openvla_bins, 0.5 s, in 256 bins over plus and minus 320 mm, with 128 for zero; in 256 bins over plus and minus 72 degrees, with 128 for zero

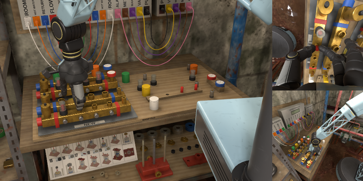R -208 42 1041, 0 85 52, -40 -48 78, 6, tips 0 -18 175, 30 95 177, 0 12 178, -30 95 176. Camera 630, -2 -88 -48

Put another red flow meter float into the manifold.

128 128 128 128 128 128 14 128 124 129 128 128 128 128 134 130 128 128 128
